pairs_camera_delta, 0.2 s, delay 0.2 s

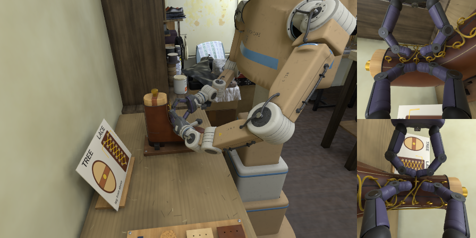R -25 -18 933, -76 48 -44, -23 -83 -51, 16, tips 0 -17 130, 0 15 131. L -33 -9 924, -43 -39 82, 24 82 52, 0, tips 0 8 130, 0 -6 131. Base. Camera 642, -5 -86 -51

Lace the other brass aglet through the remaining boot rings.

R: position x=+29 y=+2 z=-19 rotation rx=-1.9 ry=-3.6 rz=-2.5 grip=-1 thumb thumb_x=+0 thumb_y=+1 thumb_z=+0 index index_x=+0 index_y=+0 index_z=+1 | L: position x=+1 y=+23 z=-37 rotation rx=-3.0 ry=-4.3 rz=-10.9 thumb thumb_x=+0 thumb_y=-9 thumb_z=-6 index index_x=+0 index_y=+14 index_z=-10 | base forward=+0 left=+0 turn_left=+0.0
